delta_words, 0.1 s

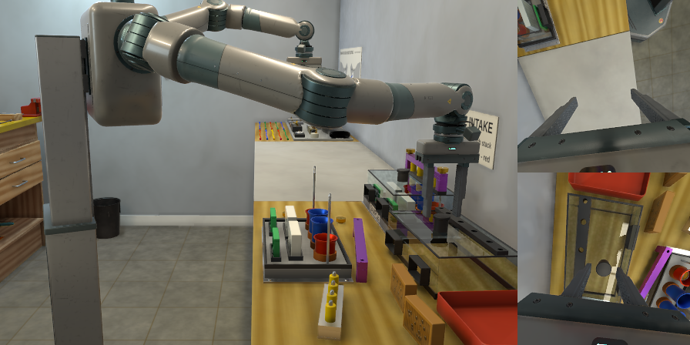R 427 342 1107, 0 100 0, -100 0 -6, 60. L 168 156 1890, 0 100 0, -100 0 6, 128. Base. Camera 483, 0 22 98, 100 0 0

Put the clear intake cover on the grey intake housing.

R down 24 near 1 tipaway 0 L right 0 tipaway 0 B500500500
